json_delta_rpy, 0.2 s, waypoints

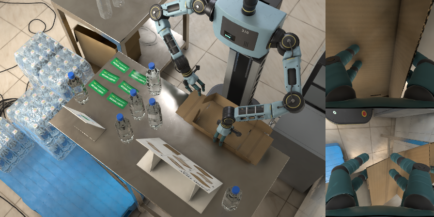R 299 -102 20, 2 53 -85, 3 85 53, 39, tips 18 -28 131, 19 28 131, -19 28 131, -19 -28 131. L 463 165 22, 10 0 -100, 99 -4 10, 76, tips 19 46 131, 19 -46 131, -19 -46 131, -19 46 131. Base. Camera 1236 439 1840, -35 -31 -88, -59 81 -5

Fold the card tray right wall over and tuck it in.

{"right": {"position": {"x": 3.5, "y": 14.0, "z": 30.0}, "rotation": {"roll": 0.7, "pitch": -3.9, "yaw": 0.0}, "grip": 0.11, "thumb": {"thumb_x": 0.0, "thumb_y": 13.8, "thumb_z": -4.6}, "index": {"index_x": 0.0, "index_y": -19.9, "index_z": -6.5}, "middle": {"middle_x": 0.0, "middle_y": -20.8, "middle_z": -7.1}, "ring": {"ring_x": 0.0, "ring_y": 21.3, "ring_z": -7.0}}, "left": {"position": {"x": -0.3, "y": -0.1, "z": -10.3}, "rotation": {"roll": 0.0, "pitch": -2.0, "yaw": 0.4}, "grip": 0.71, "thumb": {"thumb_x": 0.0, "thumb_y": -0.1, "thumb_z": 0.0}, "index": {"index_x": 0.0, "index_y": -3.9, "index_z": 0.3}, "middle": {"middle_x": 0.0, "middle_y": -0.2, "middle_z": 1.0}, "ring": {"ring_x": 0.0, "ring_y": -0.7, "ring_z": -0.6}}, "base": {"forward": 0.0, "left": 0.1, "turn_left": 0.0}}
